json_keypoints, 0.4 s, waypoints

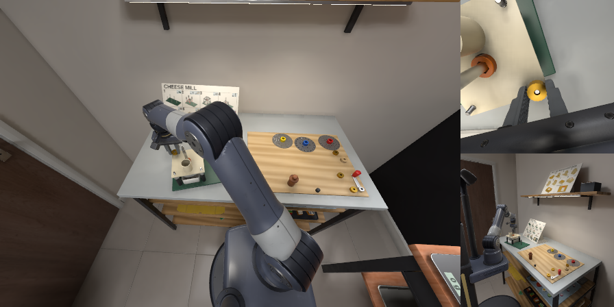R 461 431 121, 1 0 -100, -17 99 0, 27. Base. Camera 17 157 679, 62 2 -79, 3 -100 0
{"arm": {"points": [459.9, 430.7, 241.0, 465.2, 407.6, 121.1, 457.2, 454.0, 121.0]}, "base": [0.0, 0.0, 0.000]}

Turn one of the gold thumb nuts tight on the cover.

{"arm": {"points": [459.8, 429.9, 240.9, 448.0, 416.4, 120.8, 472.4, 444.5, 121.0]}, "base": [0.0, 0.1, 0.001]}
